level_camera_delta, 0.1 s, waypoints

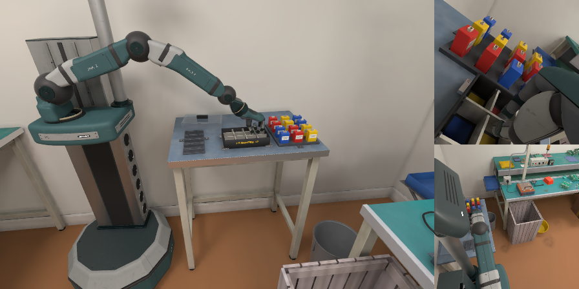R 160 463 907, 9 99 11, 100 -9 -1, 0, tips 15 39 124, 16 53 126, 6 45 64. Base. Camera 497, -2 49 87, 100 3 0

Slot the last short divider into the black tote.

R500499500501501501500t500498500i500501500m500500500 B500500501
